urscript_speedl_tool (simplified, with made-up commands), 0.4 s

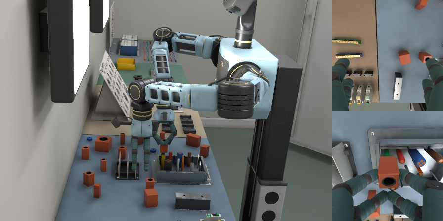R 35 723 1528, 5 96 -27, 100 -4 7, 23, tips 19 -18 131, 19 21 131, -19 6 126, -19 -6 126. L -43 621 1195, 0 100 0, -6 0 100, 112, tips 19 66 131, 19 -66 131, -19 -66 131, -19 66 131. Base. Camera 1722, 2 36 93, 100 -6 0

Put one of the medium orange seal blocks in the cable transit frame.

right: speedl(in_tool([0.007, -0.002, 0.023, 0.00, 0.00, 0.00]), a=5)
right: rq_move(236)
right: set_thumb([0.000, -0.004, 0.004])
right: set_index([0.000, 0.000, 0.000])
right: set_middle([0.000, 0.000, 0.000])
right: set_ring([0.000, 0.000, 0.000])
left: speedl(in_tool([0.000, 0.000, 0.000, 0.00, 0.00, 0.00]), a=5)
left: rq_move(0)
left: set_thumb([0.000, 0.000, 0.000])
left: set_index([0.000, 0.000, 0.000])
left: set_middle([0.000, 0.000, 0.000])
left: set_ring([0.000, 0.000, 0.000])
set_base([0.000, 0.000, 0.000])
